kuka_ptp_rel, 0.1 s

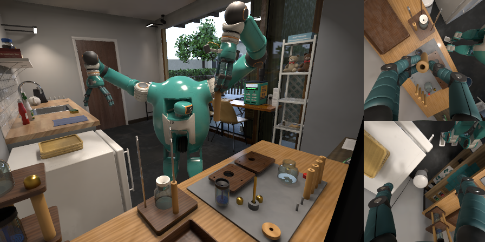R joints 75 126 -43 123 125 -99 -64, 249 -420 1158, 0 -1 -100, 0 100 -1, 126, tips 0 -75 146, 12 74 147, -12 74 147. L joints 122 62 -80 68 -57 102 -131, 509 198 1248, 3 -23 -97, -99 -17 1, 13, tips 0 15 145, 12 -15 146, -12 -16 146. Torso joints 479. Base. Camera 1152 131 1315, -95 -10 -28, -9 99 -5

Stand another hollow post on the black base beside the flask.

R: PTP_REL {A1 0.05, A2 0.22, A3 -0.16, A4 0.04, A5 0.05, A6 0.11, A7 -0.20}
L: PTP_REL {A1 0.06, A2 0.04, A3 0.02, A4 0.18, A5 0.02, A6 -0.02, A7 0.15}
L: GRIP(0.2)
SET_base({forward 8.0, left -7.5, turn_left -3.12})
